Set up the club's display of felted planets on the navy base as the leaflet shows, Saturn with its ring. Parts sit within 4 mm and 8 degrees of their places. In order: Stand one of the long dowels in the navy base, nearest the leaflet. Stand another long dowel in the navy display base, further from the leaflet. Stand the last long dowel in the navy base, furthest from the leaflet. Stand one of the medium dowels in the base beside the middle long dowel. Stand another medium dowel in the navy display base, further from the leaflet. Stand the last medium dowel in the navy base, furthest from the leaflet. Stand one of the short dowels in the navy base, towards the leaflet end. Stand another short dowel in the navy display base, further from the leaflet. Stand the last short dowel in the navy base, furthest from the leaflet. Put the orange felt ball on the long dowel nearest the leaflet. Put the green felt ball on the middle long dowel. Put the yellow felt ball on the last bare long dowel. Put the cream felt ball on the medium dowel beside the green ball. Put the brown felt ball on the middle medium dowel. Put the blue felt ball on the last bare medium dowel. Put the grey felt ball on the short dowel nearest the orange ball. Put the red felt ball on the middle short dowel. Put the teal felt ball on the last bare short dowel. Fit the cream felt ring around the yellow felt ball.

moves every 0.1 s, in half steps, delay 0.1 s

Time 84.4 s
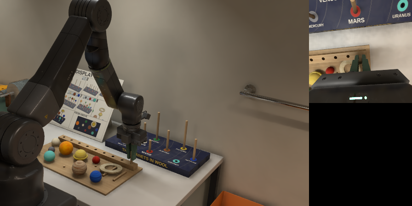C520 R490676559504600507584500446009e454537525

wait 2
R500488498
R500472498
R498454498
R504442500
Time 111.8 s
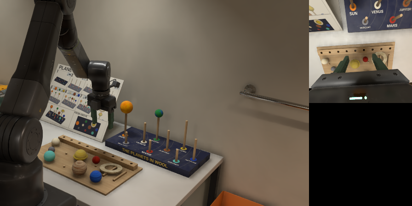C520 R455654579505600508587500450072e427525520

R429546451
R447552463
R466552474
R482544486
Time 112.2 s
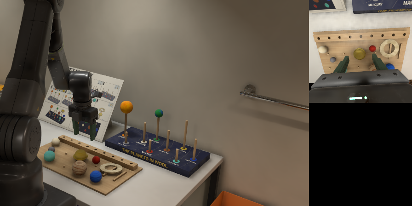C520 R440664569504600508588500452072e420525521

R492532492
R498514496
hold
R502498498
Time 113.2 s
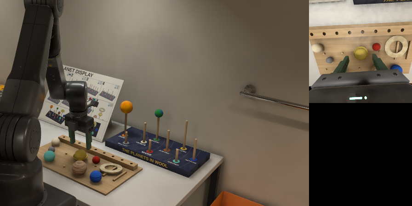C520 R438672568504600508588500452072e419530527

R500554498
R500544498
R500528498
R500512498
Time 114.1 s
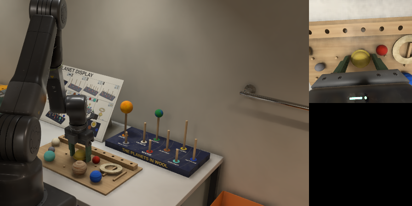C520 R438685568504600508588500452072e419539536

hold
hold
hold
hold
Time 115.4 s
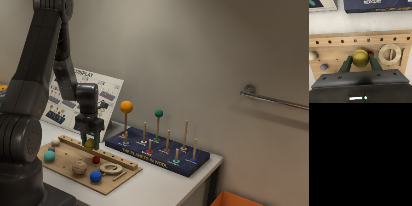C520 R450672571504600508587500451053e427532528

R598460527500506498500
R598462527500506498500
R598464529500506500500
R598464529500506500500
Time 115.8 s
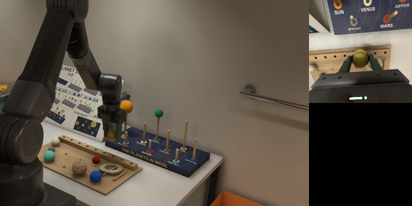C520 R471663578504600507585500448053e438531525

R598462527500506498500
R598462527500506498500
R596462529500506500500
R598462529502506500500
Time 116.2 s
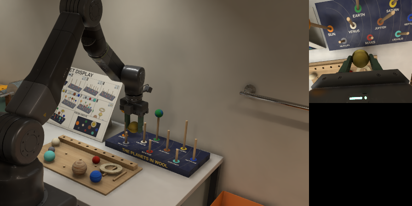C520 R492656584505600507583500444053e448534525

R598462529502506498500
R598462527500506498500
R596464529500506500500
R596466529500506500500
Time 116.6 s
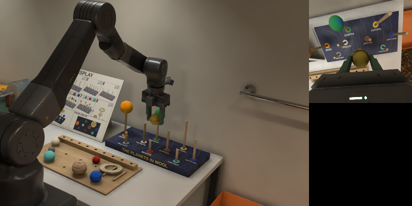C520 R513648591505600507580500440053e458541527

R596468527
R592472527500504498500
R580482523
R564494519
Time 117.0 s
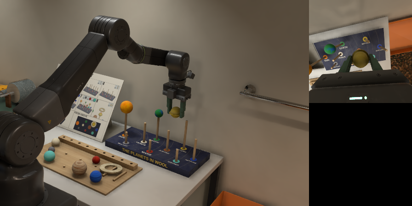C520 R534641597505600506578500438053e469553530

R542506511
R522514506
R508508502
R502502500
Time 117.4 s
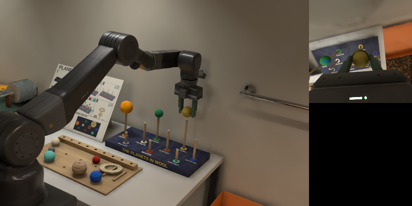C520 R544642600505600506578500437053e475564533

hold
hold
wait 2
R496498498
hold
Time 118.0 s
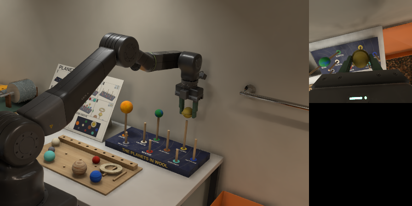C520 R544643600506600506578500437053e475565534

hold
R498498500
hold
hold
hold
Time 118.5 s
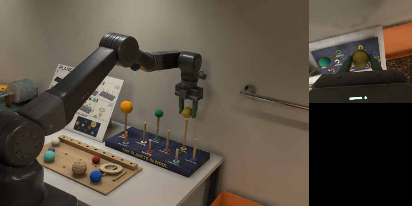C520 R544643600506600506578500437053e475564534

R498506496
R498516496
R498522498
R498524498
R498526498
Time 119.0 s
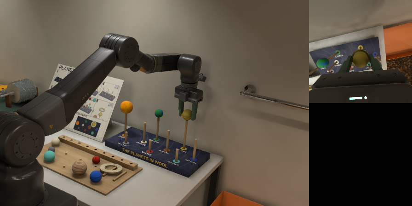C520 R544646600506600506578500437053e475565534

R498526498
R498518500
R498510498
R498504498
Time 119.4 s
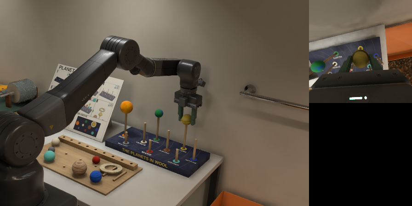C520 R544651600506600506578500437053e476567535

hold
hold
R498498498502500500496
R498498498502500500507
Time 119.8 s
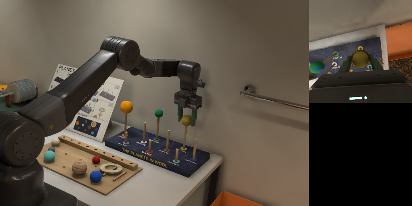C520 R544652600506600506578500437055e476567535

hold
R498498500500500500514
hold
hold
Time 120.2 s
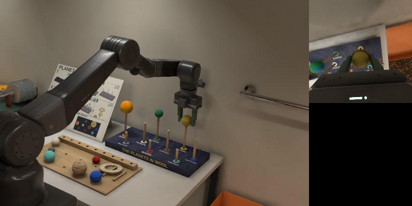C520 R544652600506600507578500437070e476567535

hold
R498496498
R498484498
R498468498
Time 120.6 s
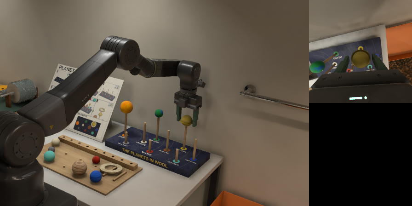C520 R544651600505600507578500437070e476567534

R498446498
R488434498500500500480
R452448497500498500500
R410478495
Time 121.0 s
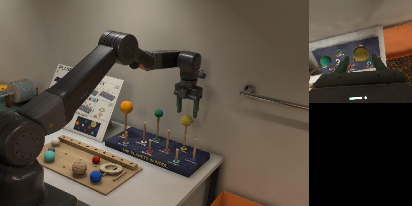C520 R542641600506600507578500437070e474563533

R388500496500494500500
R384512496500492500500
R386520496500492500500
R386522496500492500500
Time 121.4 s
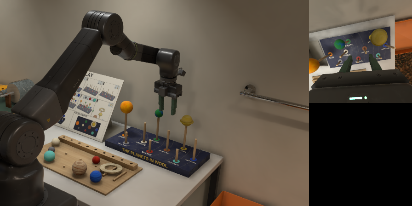C520 R519641599505600508581500441050e462547530

R388524496498490500500
R388524496498490500500
R388524496500490502500
R388524496500490502500
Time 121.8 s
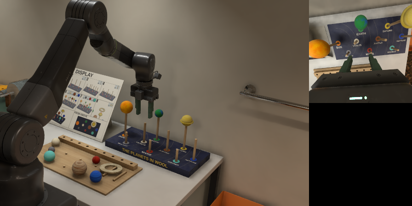C520 R495647599505600507585499447050e450539529

R388524496500488500500
R388524496500488500500
R388524494500488500500
R388524494500488502500
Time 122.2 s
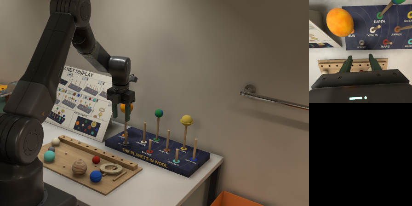C520 R472652598505600508589499454050e438535529

R388524496500488502500
R390524496500490500500
R388524496500490500500
R388524494500490502500
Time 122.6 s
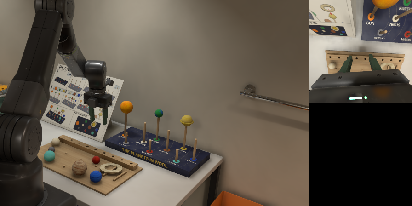C520 R448658597504600508592499461050e425534530

R390526494500492502500
R392526496500492500500
R394528496500492500500
R398532493502494502500
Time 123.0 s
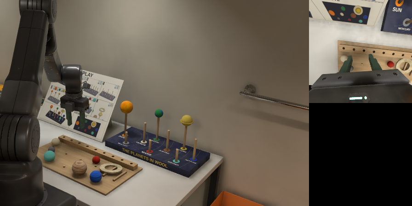C520 R424664596504600508595499467050e412535532

R414534495
R432534495
R456530497
R476524496
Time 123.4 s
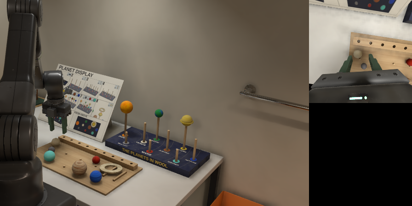C520 R407671596503600509595500469050e401539534

R492512498500500500500
R498504498
hold
hold
hold
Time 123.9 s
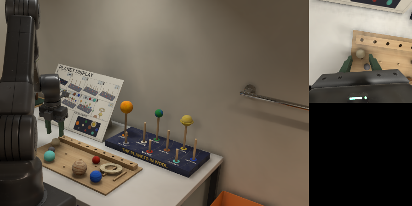C520 R405674596503600508595500469050e399541535

hold
R502498498
R504498498
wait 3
R500512498
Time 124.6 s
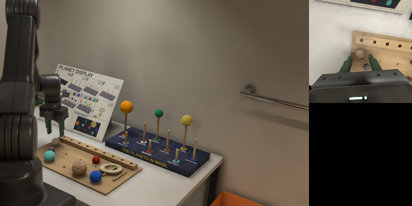C520 R405674596503600508595500469050e399541535

R500528498
R500540498
R500542498
R500536498
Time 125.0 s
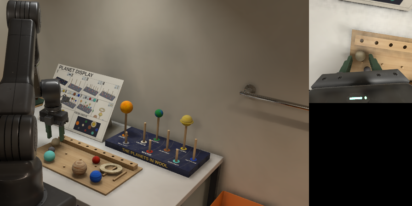C520 R405681596503600508595500469050e399545538

R500524498
R500510498
hold
hold
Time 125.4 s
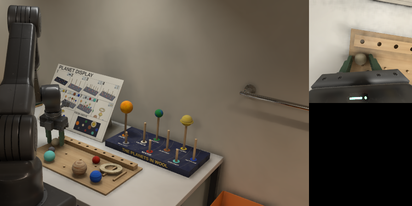C520 R405685596503600508595500469050e398549541

R502498496500500500482
hold
R500498498
hold
hold
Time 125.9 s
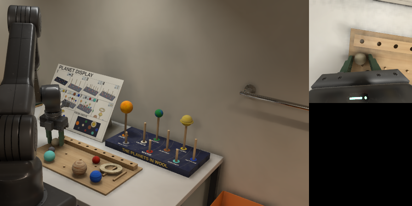C520 R405685596503600508595500469037e398549541

hold
hold
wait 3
R502486498
R504472496
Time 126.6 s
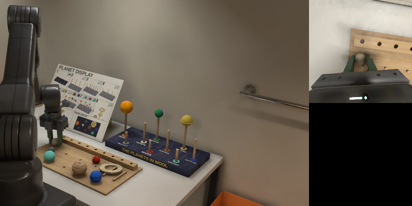C520 R405685596503600508595500469033e398549541

R516458494
R532450490
R560452481500502500500
R582458475500504500500
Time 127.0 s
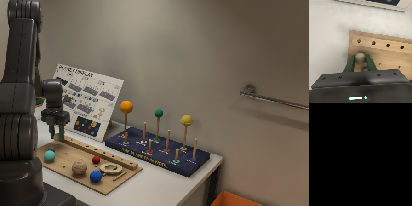C520 R408678595503600508595500469033e401543537

R596462473500506500500
R600466475500506500500
R602468485500506500500
R602468495500506500500
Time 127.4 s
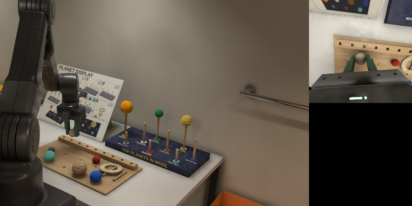C520 R430669590503600508594500465033e416535532

R602468505500506500500
R602468513500506500500
R600468519500508498500
R598468523500508498500
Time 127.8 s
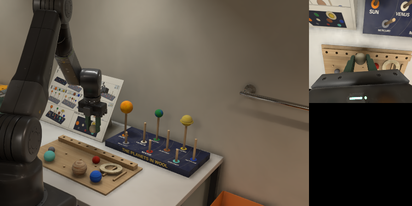C520 R449663591503600508592501462033e425534530

R596468529500508500500
R596468533500506500500
R597470535500506498500
R597472535500506498500
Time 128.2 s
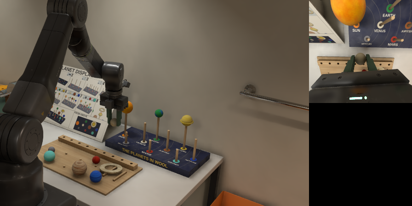C520 R470657598503600508590501457033e436537531

R595474535
R590480533500504500500
R576488527
R562498523
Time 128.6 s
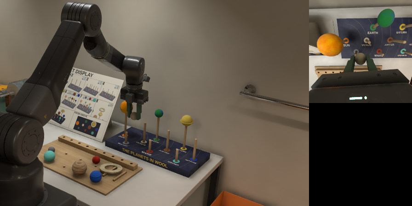C520 R490652605504600507589500454033e446543534

R540506515
R522514508
R510510502
hold
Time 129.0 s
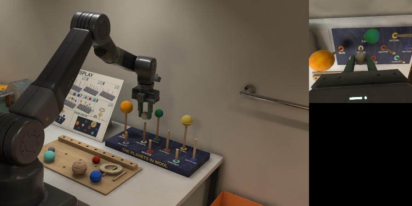C520 R500653609504600507588500453033e452550537

hold
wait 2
R498498498
R496498498
hold
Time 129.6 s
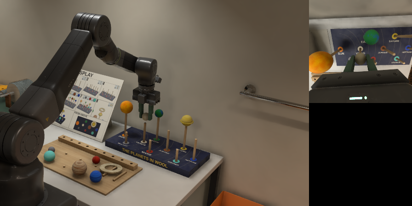C520 R500654609504600507588500453033e452550537

hold
hold
R500508500
R500516500
R500522500
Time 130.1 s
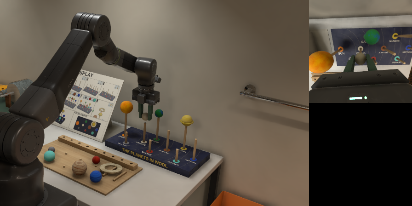C520 R500654610504600507588500453033e452551538

R500522498
R500524496
R500524498
R500518498502500500500
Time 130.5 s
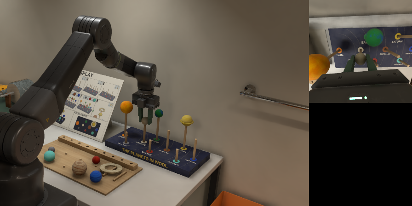C520 R500659610504600507588500453033e453553539

R500510498
hold
R498500498
hold
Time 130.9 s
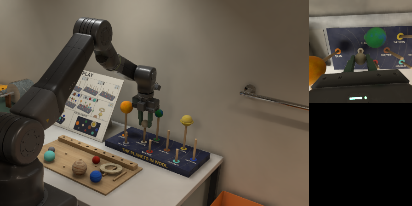C520 R500662610504600508588500453033e453554540

hold
hold
R500500498500500500515
hold
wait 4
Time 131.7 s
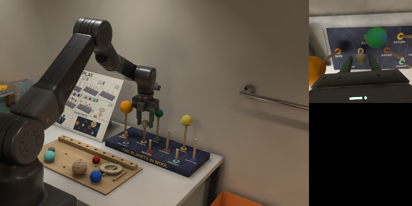C520 R500662610504600508588500453048e453555540

R500494498
R500484498
R500470498
R496452496
R490440488500500500522
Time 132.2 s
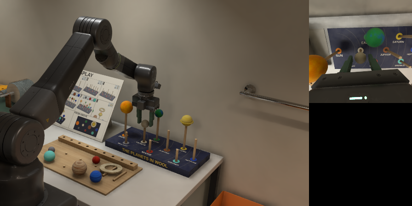C520 R500660610504600508588500453048e453553539

R465454461498500500500
R443478433
R431498417496498502500
R429508413494498504500
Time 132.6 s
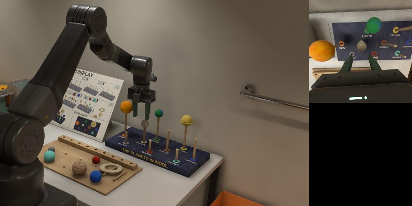C520 R493651602504600507588500453049e448542532

R427514415492498504500
R427516415492498504500
R427516415492498504500
R429516413492500504500
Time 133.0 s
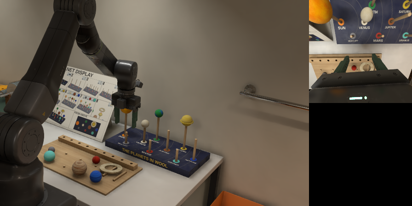C520 R478654584501600503589500455070e441532525

R429516413492500504500
R429516415492498504500
R429516415492498504500
R429516415494498504500
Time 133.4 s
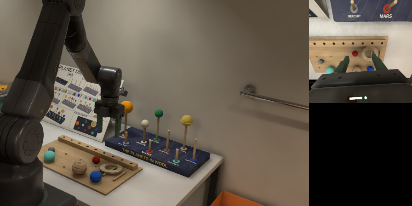C520 R463657566499600497590500455070e434525519

R431520417494498504500
R435522423
R447528435496500502500
R459530449
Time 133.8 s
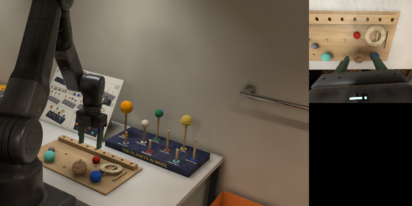C520 R449662549497600493590500456070e428522515

R474528468
R486524484
R496514494
R500504496
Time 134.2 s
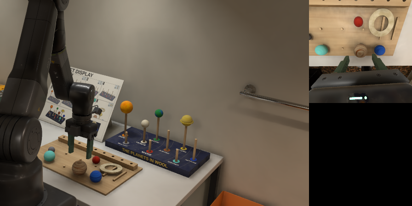C520 R442668541497600492590500456070e425523518

hold
hold
R500518498
R500538496
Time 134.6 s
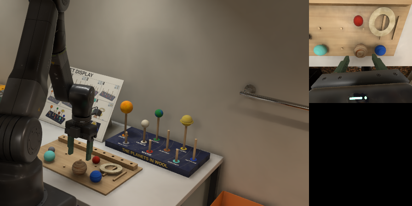C520 R442669541496600492590500456070e425524519

R500554498
R500558498
R500548498
R500532498
